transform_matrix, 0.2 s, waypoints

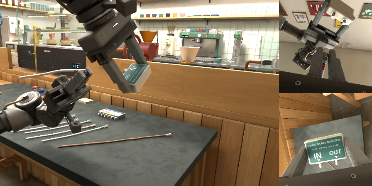R 502 -158 283, 50 -28 -82, -86 -6 -50, 69. L 486 -28 270, -15 -77 62, 97 0 23, 12. Camera 130 -407 352, 82 52 -23, 54 -84 4
right matrix: -0.090 -0.861 0.500 0.502 -0.957 -0.064 -0.282 -0.158 0.274 -0.504 -0.819 0.283; gripper: 0.069
left matrix: 0.177 0.973 -0.147 0.486 -0.639 0.000 -0.769 -0.028 -0.749 0.230 0.622 0.270; gripper: 0.012

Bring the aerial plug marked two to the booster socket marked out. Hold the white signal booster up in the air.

right matrix: -0.155 -0.851 0.502 0.490 -0.954 -0.004 -0.301 -0.152 0.259 -0.525 -0.811 0.294; gripper: 0.060
left matrix: -0.106 0.990 0.090 0.480 -0.645 0.001 -0.764 -0.041 -0.757 -0.139 0.638 0.271; gripper: 0.000
